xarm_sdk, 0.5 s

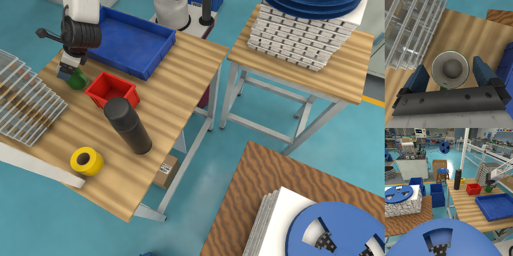R 690 -62 945, 35 -58 -73, -86 -51 0, 94. Camera 967 639 1555, -38 -22 -90, -45 89 -3
arm.set_servo_cartesian([690.0, -61.8, 944.8, -179.7, -42.9, -59.4])
arm.set_gripper_position(850)

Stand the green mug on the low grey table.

arm.set_servo_cartesian([693.7, -69.0, 917.7, -179.7, -42.9, -59.4])
